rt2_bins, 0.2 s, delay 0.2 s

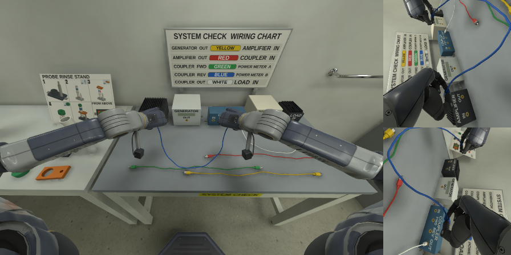R 538 -169 172, 64 -31 -71, 43 90 0, 3, tips 18 34 106, 18 58 108, 6 45 63, -10 43 56, -22 42 51. L 541 163 173, 64 31 -70, -43 90 1, 3, tips 18 -34 106, 18 -58 108, 6 -45 63, -10 -44 55, -22 -42 50. Base. Head 0 44. Camera 115 0 563, 72 0 -70, 0 -100 0

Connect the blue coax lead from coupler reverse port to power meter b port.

0 136 139 135 128 128 156 255 128 128 128 128 128 128 128 128 128 128 128 128 128 128 128 135 117 135 127 128 100 255 128 128 128 128 128 128 128 128 128 128 128 128 128 128 128 128 128 128 128 128
